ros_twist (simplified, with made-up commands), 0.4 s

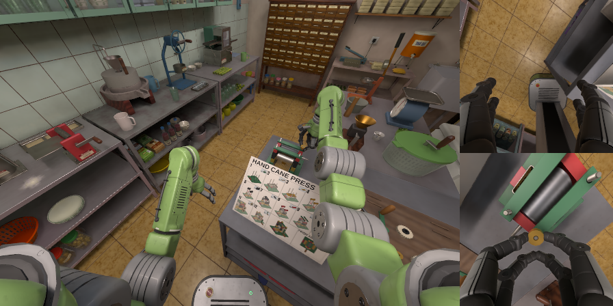R 676 -379 173, 1 0 -100, 98 21 1, 18, tips 18 -17 145, 18 17 146, -18 4 146, -18 -5 146. L 435 148 88, 0 0 -100, 0 -100 0, 126, tips 18 74 147, 18 -74 147, -18 -74 147, -18 74 147. Base. Camera 114 0 704, 69 1 -72, 1 -100 0

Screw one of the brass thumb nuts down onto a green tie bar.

right_twist: {linear: {x: -0.034, y: 0.010, z: -0.001}, angular: {x: 0.02, y: 0.00, z: -2.05}}
right_gripper: {position: 0.003}
right_thumb: {thumb_x: 0.000, thumb_y: 0.000, thumb_z: 0.000}
right_index: {index_x: 0.000, index_y: 0.000, index_z: 0.000}
right_middle: {middle_x: 0.000, middle_y: 0.000, middle_z: 0.000}
right_ring: {ring_x: 0.000, ring_y: 0.000, ring_z: 0.000}
left_twist: {linear: {x: 0.000, y: 0.000, z: 0.000}, angular: {x: 0.00, y: 0.00, z: 0.00}}
left_gripper: {position: 0.126}
left_thumb: {thumb_x: 0.000, thumb_y: 0.000, thumb_z: 0.000}
left_index: {index_x: 0.000, index_y: 0.000, index_z: 0.000}
left_middle: {middle_x: 0.000, middle_y: 0.000, middle_z: 0.000}
left_ring: {ring_x: 0.000, ring_y: 0.000, ring_z: 0.000}
cmd_vel: {linear: {x: 0.000, y: 0.000}, angular: {z: 0.000}}
